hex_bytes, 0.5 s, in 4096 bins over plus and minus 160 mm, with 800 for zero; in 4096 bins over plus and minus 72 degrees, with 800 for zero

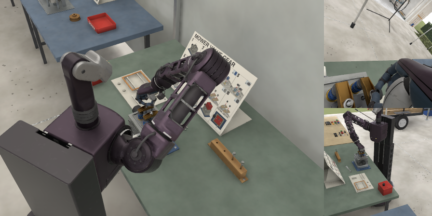R -57 890 919, 1 100 0, -94 1 35, 1, tips 15 28 90, 15 47 92, 6 37 53, -8 34 48, -18 34 43. Base. Camera 1080, 1 70 71, 100 -1 0

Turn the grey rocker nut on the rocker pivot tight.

7FB7EC8078077FD994FFF8008008008097F17FB8008008007FD8117F07FC80C7F6800800800
